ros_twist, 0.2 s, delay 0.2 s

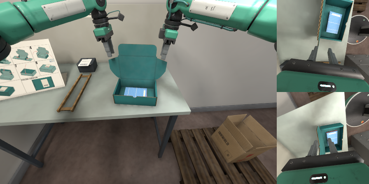R 686 -111 238, 0 13 -99, -100 6 1, 36. L 702 159 241, -2 -15 -99, -100 8 1, 36. Base. Head 1 41. Camera 140 4 465, 75 1 -66, 2 -100 0

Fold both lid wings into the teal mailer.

right_twist: {linear: {x: -0.008, y: 0.000, z: 0.006}, angular: {x: 0.00, y: 0.00, z: 0.00}}
right_gripper: {position: 0.036}
left_twist: {linear: {x: -0.007, y: 0.003, z: 0.005}, angular: {x: 0.00, y: 0.00, z: 0.00}}
left_gripper: {position: 0.036}
cmd_vel: {linear: {x: 0.000, y: 0.000}, angular: {z: 0.00}}
head: {pan: 0.00, tilt: 0.00}
